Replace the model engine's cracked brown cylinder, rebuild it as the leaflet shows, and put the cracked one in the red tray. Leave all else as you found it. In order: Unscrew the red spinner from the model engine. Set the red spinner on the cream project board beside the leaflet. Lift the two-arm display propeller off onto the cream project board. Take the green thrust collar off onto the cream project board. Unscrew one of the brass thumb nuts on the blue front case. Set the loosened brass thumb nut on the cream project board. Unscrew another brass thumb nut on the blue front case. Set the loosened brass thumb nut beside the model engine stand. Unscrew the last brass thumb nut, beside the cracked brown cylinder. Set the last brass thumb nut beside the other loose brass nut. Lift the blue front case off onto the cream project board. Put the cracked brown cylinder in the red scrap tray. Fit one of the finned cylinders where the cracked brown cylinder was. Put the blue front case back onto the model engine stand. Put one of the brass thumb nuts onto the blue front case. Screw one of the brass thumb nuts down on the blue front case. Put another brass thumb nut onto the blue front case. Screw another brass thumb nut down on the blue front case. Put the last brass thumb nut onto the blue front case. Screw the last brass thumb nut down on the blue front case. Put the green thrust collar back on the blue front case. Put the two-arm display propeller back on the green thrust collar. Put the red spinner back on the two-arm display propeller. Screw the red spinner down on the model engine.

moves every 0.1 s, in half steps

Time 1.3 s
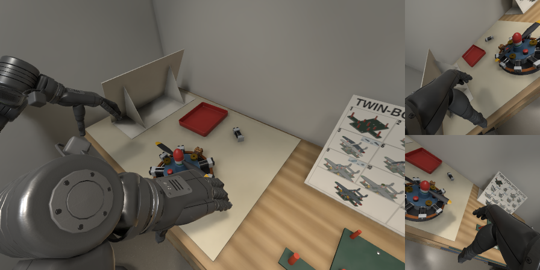C543 R485581287500600500577500564096t515488623i521606624m504606625r487607622l472604602e473572203 L407588364500600500423500436096t515512623i521394624m504394625r487393622l472396602e323572380

R498498499 L498498499
hold
Li501500500r500511501l500502501
Li502500500m501500500r500542494l502524507
Li502500500m502500500r502563467l506554496
Lr503550448l507561468
Ll505538455
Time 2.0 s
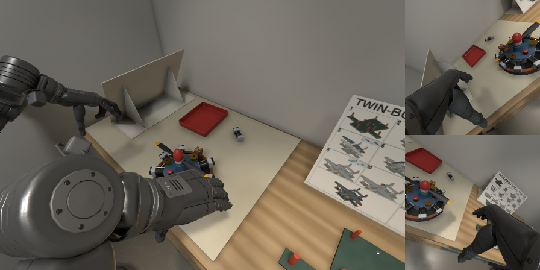C543 R485581287500600500577500564096t515488623i521606624m504606625r487607622l472604602e473572203 L407588364500600500423500436096t515512623i523394624m506394625r489457590l477451597e323572380

Ll501511465
Ll500500486
Lr500499495l501500495
Ll501499497 B502497501
Lr500500498l501499499 B506490503
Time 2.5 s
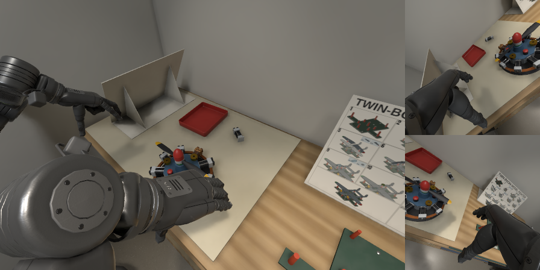C543 R485581287500600500577500564096t515488623i521606624m504606625r487607622l472604602e474572203 L407588364500600500423500436096t515512623i523394624m506394625r490460568l479462562e324572379

Lr500500499l500499499 B512480506
B517469509
B523460512
B528452515
B532446517
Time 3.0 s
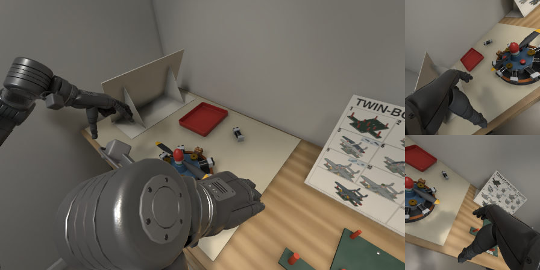C543 R501581285500600500574500567096t515488623i521606624m504606625r487607622l472604602e493572201 L421588360500600500426500433096t515512623i523394624m506394625r490460566l479461560e337572372

B533443517
B534441518
B535440518
B534443518
B532446516
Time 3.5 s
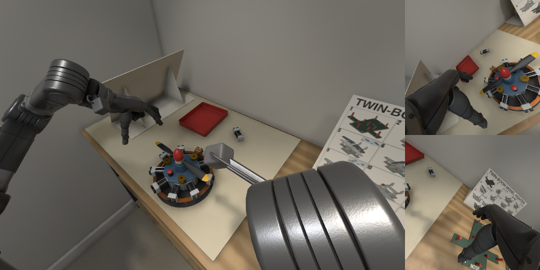C543 R532581284500600500570500572096t515488623i521606624m504606625r487607622l472604602e529572199 L447588353500600500430500429096t515512623i523394624m506394625r490460566l479461560e362572360

B528452515
B524458513
B518468510
B512478507
B507487504
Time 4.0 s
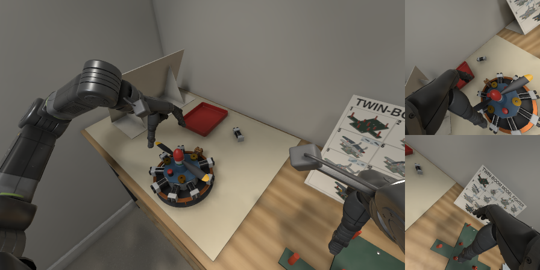C543 R552582284500600500567500574096t515488623i521606624m504606625r487607622l472604602e552572199 L465588349500600500433500426096t515512623i523394624m506394625r490460566l479461560e378572353

hold
hold
hold
hold
hold
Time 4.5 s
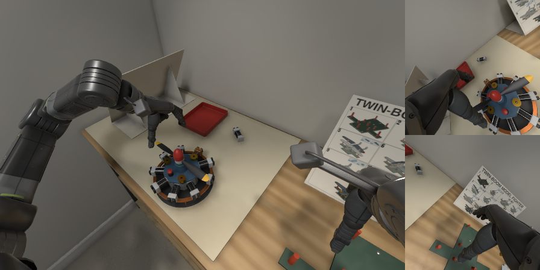C543 R552581284500600500566500575096t515488623i521606624m504606625r487607622l472604602e553572199 L464588350500600500433500425096t515512623i523394624m506394625r490460566l479461560e379572352

hold
hold
hold
L498498499500508500500t500497501i500504501m500503500
L500498497500518500500t500494502i500506502l500500499
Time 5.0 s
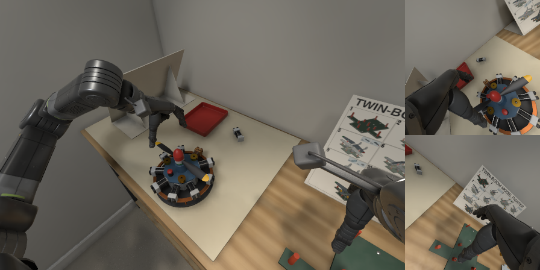C543 R552581284500600500567500575096t515488623i521606624m504606625r487607622l472604602e553572199 L465588349500600500431500428096t515511623i523397625m506395625r490460566l479461560e379572352

L501498496500534500500t500475504i500515503m500513501r500500498l500500498
L503496492500550500500t500497501i501505500m500504500r499500500l500500499
L505496491500566500500t500498499i501507499m500506500l500500501
L503496490500576500500t500499498i500505499m500508500r500500501l500500501
L503496490500582497500t500494499i500509500m500511500
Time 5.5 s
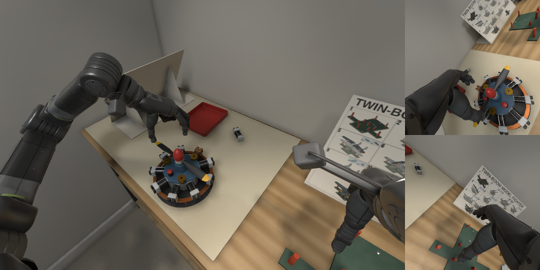C543 R552581284500600500567500575096t515488623i521606624m504606625r487607622l472604602e553572199 L466588348499600500404499472074t515498625i524410626m506408626r490460566l478461560e376577353

L506496489500584497500t500492499i500510499m500511499
L506498489500584500500t500491499i500509499m500512499e522514505
L506498489502584501500t500490500i500509500m500511500e536508506
L506498489500584500500t500490500i500505500m500505500e546508506
L506500489500586500500t500496500i500504500m500504500
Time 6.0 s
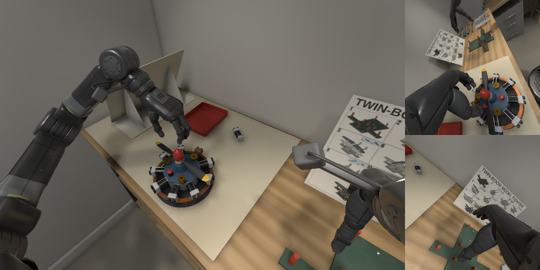C543 R552581284500600500567500575096t515488623i521606624m504606625r487607622l472604602e553572199 L468588345500600500410500544046t515484624i524423625m506423625r490460566l479461560e382581354

L506498489501586498500t500497500
L504498488501586498500t500489499i499506500m500506499r500500499l500500499
L504502488500584500500t502471493i499515497m500514496r500500497l501500498
L506504489500582500500t500496500i500501500m500501500r499500500l501500500e567478492
L506506489500574500500t499510502i501494501m500494502r500500501l500500501e549462490
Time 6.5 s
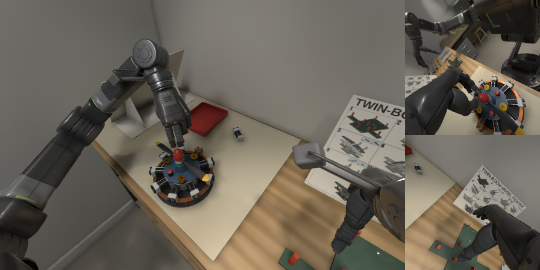C543 R553581284500600500567500575096t515488623i521606624m504606625r487607622l472604602e553572199 L470588343500600500463500593023t516469623i523431625m506431624r490460565l479461559e399581354

L503504492501560498500t499517503e536458490
L499508494502542501500e526476493
L500506497500526500500e519486495
L500506497500512500500
L498500499
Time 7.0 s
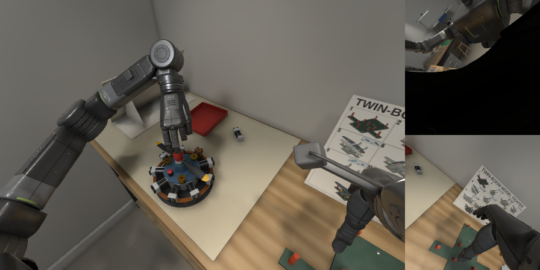C543 R553581284500600500567500575096t515488623i521606624m504606625r487607622l472604602e553572199 L470590342500600500490500600042t515482624i524425626m506424626r490460566l478461560e405575352

hold
R498498499
hold
hold
hold
L497496498
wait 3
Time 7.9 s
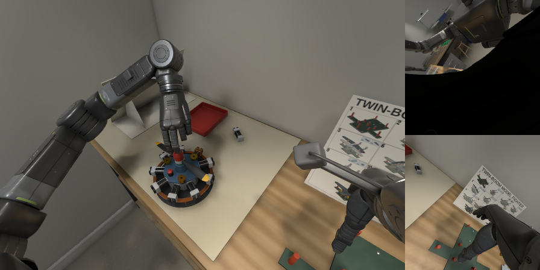C543 R553581284500600500567500575096t515488623i521606624m504606625r487607622l472604602e553572199 L470590342500600500490500599042t515482624i524425626m506424626r490460566l478461560e405575352

L497496498500492500500
L498494499500480500500
L497492500500462500500
L497492500500446500500
L497494500501438498500e439496506
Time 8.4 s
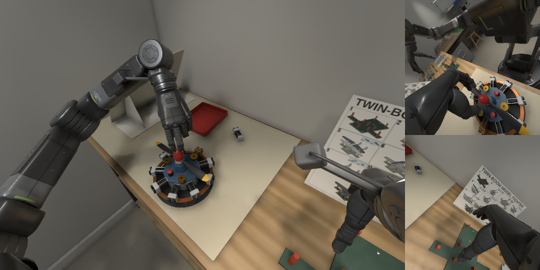C543 R553581284500600500566500575096t515488623i521606624m504606625r487607622l472604602e553572199 L470589342500600500461500592042t515482624i524425626m506424626r490460566l478461560e399575353

L498496499501440498500
L498502499500454500500
L500508497500472500500
L500508497500488500500
hold
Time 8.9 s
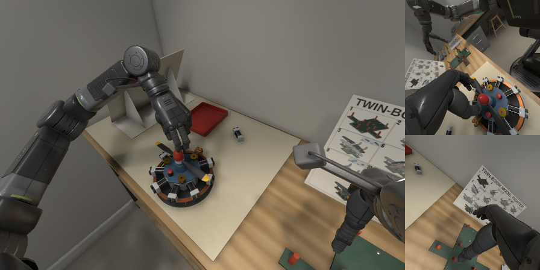C543 R553581284500600500567500575096t515488623i521606624m504606625r487607622l472604602e553572199 L470590342500600500436500577042t515482624i524425626m506424626r490460566l478461560e389575354

hold
hold
L498508499
L500520500
L500536500
L500546500
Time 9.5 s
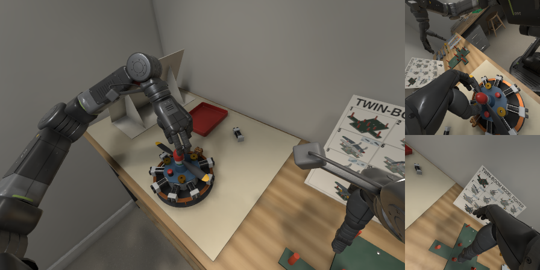C543 R553581284500600500566500575096t515488623i521606624m504606625r487607622l472604602e553572199 L470596342500600500436500577042t515482624i524425626m506424626r490460566l478461560e389577354

L498548499
L498538499
L498524499
L498514499t500497500i500504500m500503500
L498506499t500494500i500506500m500506500
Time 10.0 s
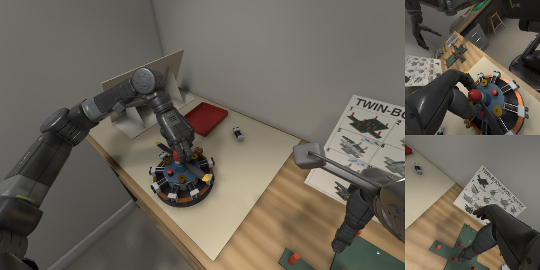C543 R553581284500600500567500575096t515488623i521606624m504606625r487607622l472604602e553572199 L470603342500600500436500577039t515480624i524427626m506426626r490460566l478461560e387582354

Li500506500
Lt500495500i500506500m500506500
Lt500496500i500506500m500506500
Lt500496500i500506500m500506500
Lt500499500i500501500m500506500
Lt500496499i499504499m500502499
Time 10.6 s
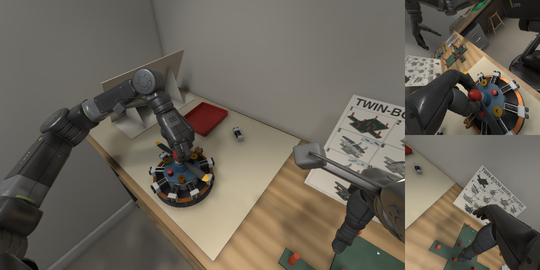C543 R553581284500600500567500575096t515488623i521606624m504606625r487607622l472604602e553572199 L471604342500600500436500577026t515475625i524434626m506435626r490460566l478461560e387582354

Lt501487496i498508497m500505497r500500498l501499498
Lt501483495i498510497m500507496r500500497
L498498499500496500500r500500497l501500497
L498496499498478499500i499511497m500507497r500500497l501500498e478492498
L498496499500454500500r500500497l500500498
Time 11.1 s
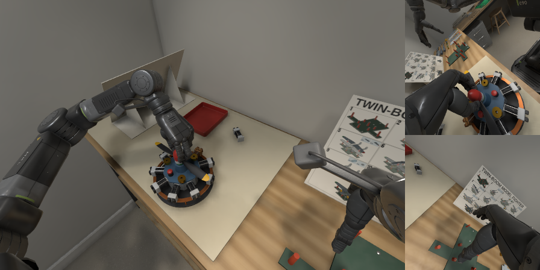C543 R553581284500600500567500575096t515488623i521606624m504606625r487607622l472604602e553572199 L471604342500600500432500573023t514473624i524435626m506436625r490460563l479461557e385582354

L498496499501424498500t503483495m500507497r500500497l500500498
L498496499501402498500t503484496i498510497r500500497l500500498
L498496499501394498500l500499498
L498496499500394500500t504482495i498511497m500508497r500499497l500499498
L498496499498396499500t504480494i498512496m500509496l500499498e488470493
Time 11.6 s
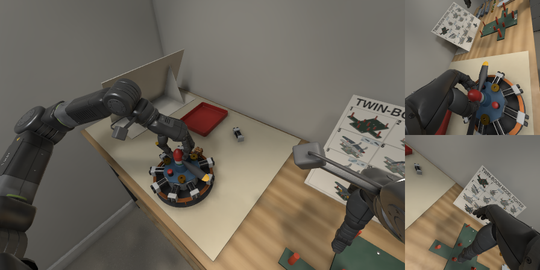C543 R552581284500600500567500575096t515488623i521606624m504606625r487607622l472604602e553572199 L470604342500600500400500494023t514473624i524435626m506436625r490459558l478459553e373578352

L498496499498396499500t504477493i498513496m499510496l500499498
L500496497500392500500r499499499
L500498497500390500500t504478493l500499499e557456502
L500496497500388500500r500499499
L501496498500388500500
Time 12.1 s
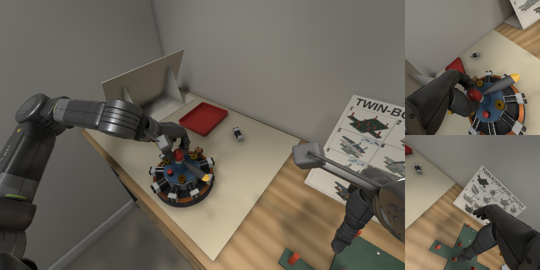C543 R552581284500600500566500575096t515488623i521606624m504606625r487607622l472604602e553572199 L470604342500600500447500416022t514473624i524435626m506436625r490458556l478458551e382568352

L501498498500388500500e596440484
L502498497500388500500e591410465
L501498498500388503500e589390445
L501498498500388503500e585390432
L500498497499388502500e579400422
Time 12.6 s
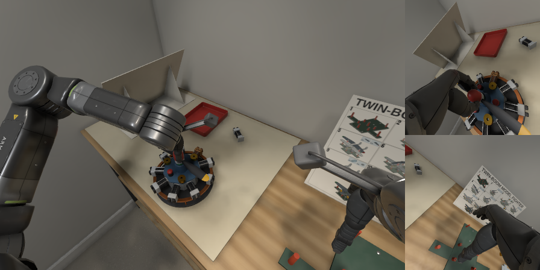C543 R553581284500600500567500575096t515488623i521606624m504606625r487607622l472604602e553572199 L470604342500600500539500408022t514473624i524436626m505436625r490458556l478458551e403547342

L500496500500386500500t505481494i498511497m500508497r499499500e579420420
L500496500500402500500t502492498i499505499m500503499r500499500e566454440
L500496500500428500500t500501500i500499500m500499500r500501500e548474459
L500496500498474499500t500501500r500501500
L500498500498522499500t501501500i500498500m500499500e492486491
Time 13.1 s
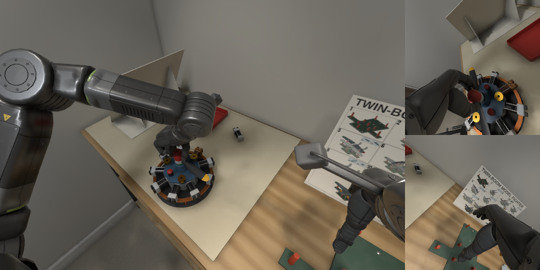C543 R553581284500600500567500575096t515488623i521606624m504606625r487607622l472604602e553572199 L471603342500600501582501443026t513475624i524434626m505434625r490458556l478458551e417535329

L498498499498564499500t501502500i500498500m500499500
L498498499497592500500t501504500i500495500m500496500
L498498499499606502500t501505500i500494499m500493499r500502503l500500503
L498498499500612500500t501503500m501493499r500501506l501502505
L497498498500610500500i499498500m501497500r500501505l501503504
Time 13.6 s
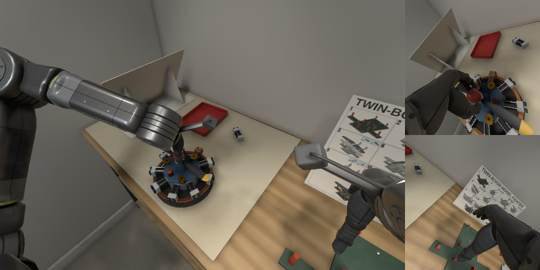C543 R553581284500600500567500575096t515488623i521606624m504606625r487607622l472604602e553572199 L471603342500600500511500401038t514480624i524427625m506426625r490460560l478459555e401535334

L496498499498610499500l501502504
L496498499500610500500r500500502l500500503e395548537
L497500500500610500500m500501500r500500502
L497498500500608500500r500500502l500500502e409564528
L497498500498602499500r500500502
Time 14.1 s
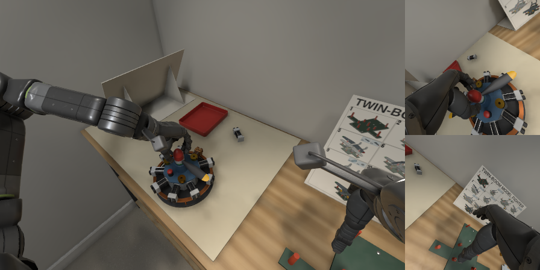C543 R553581284500600500566500575096t515488623i521606624m504606625r487607622l472604602e553572199 L470603342499600500425500433038t514480624i523427626m506427625r490460564l478460559e377547343

L497498500498598499500r500500502
L500500500498596499500e464554517
L500500500500596500500e483562522
L500498500501598498500e512578530
L497500500500602500500t501497500i500504500m500503500
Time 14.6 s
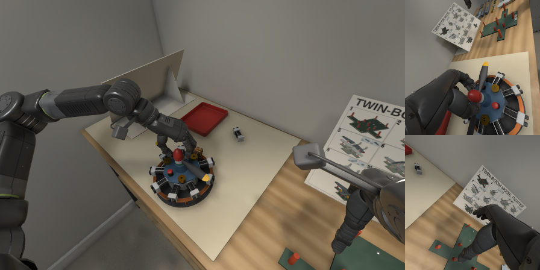C543 R553581284500600500567500575096t515488623i521606624m504606625r487607622l472604602e553572199 L471603342500600500401500512038t514480624i523427626m506427625r490460566l478461559e369564348

L497498500500606500500t501496500i500506500m500505500
L500496497501606498500
L499498494501588498500t500497500i500506499m500505500
L500498497500564500500t500497500i500501499m500505500
L498498499500534500500m500505500
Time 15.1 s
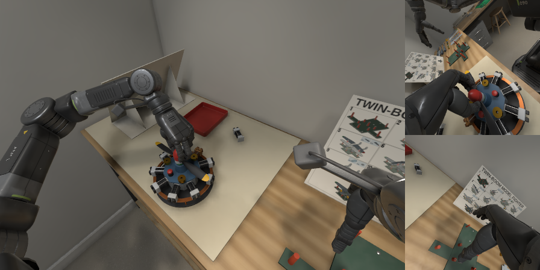C543 R553581284500600500567500575096t515488623i521606624m504606625r487607622l472604602e554572199 L471603342500600500432500573027t515475624i524433625m506434625r490460566l478461559e382572353

Lt500496500m500499500
Lt500496499i500503500m500502499
Lt501488497i499507499m500506497r500499498l500500498
Lt502480494i499511497m500511496r500500497l501500497
L498498499500486500500t501482495m500510496r500500497
L497498498500466500500t501484496m500509497r500500497l501499498e475490496
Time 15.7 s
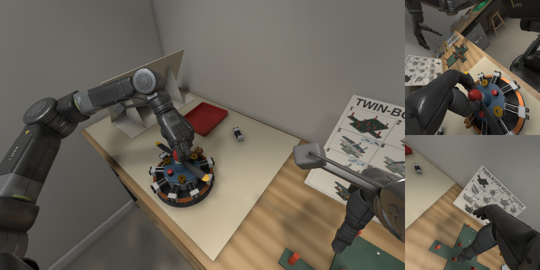C543 R553581284500600500567500575096t515488623i521606624m504606625r487607622l472604602e554572199 L471603342500600500434500575023t515473624i524434625m506436625r490460563l479461557e383572353

L496498499500436500500t501487497i499507499m499507498r500500497l501500498
L496498499500410500500t502490498i499505499m499505498l500500498
L498498499500398500500t503489498i499506499m499506498r500500497l500500498e442474483
L498498499500396500500t503488497m500507497l500500498
L498498499500400500500t504487497i499507498r500499497l500499498
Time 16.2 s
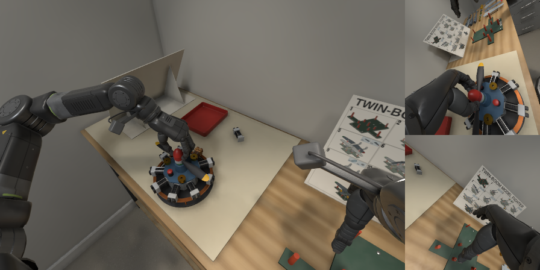C543 R552581284500600500567500575096t515488623i521606624m504606625r487607622l472604602e553572199 L470603342499600500401499512023t514473624i524434625m506436625r490460559l479460553e370566349

L498500499501398498500l500499498
L500500497501398498500m500507498e517452488
L500498497500396500500r499499499l500499499
L500498497500394500500
L500500497502392501500e582440486
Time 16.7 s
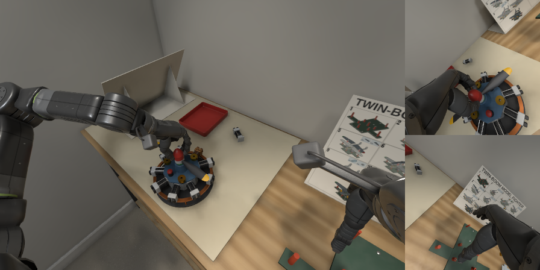C543 R552581284500600500566500575096t515488623i521606624m504606625r487607622l472604602e553572199 L470603342500600499428499430023t514473624i524434625m506436625r490459556l478458551e375555347

L500498497502388501500r500498499
L500498497502388501500e607444475
L501498498502388501500
L501498498502386501500e605458463
L501500498500386500500e596456453
